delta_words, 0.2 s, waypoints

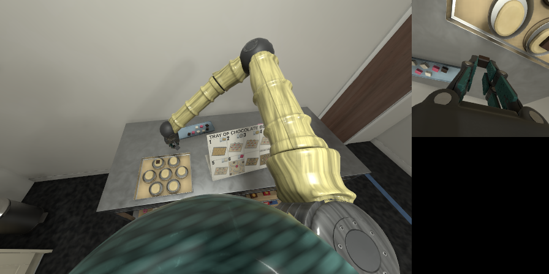R -209 718 546, -10 94 33, -97 -1 -26, 21. Base. Head -20 50. Camera 1626, 0 77 64, 100 0 0

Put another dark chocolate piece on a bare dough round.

R left 5 down 5 near 52 cw 1 close 3 B500500500 E501500
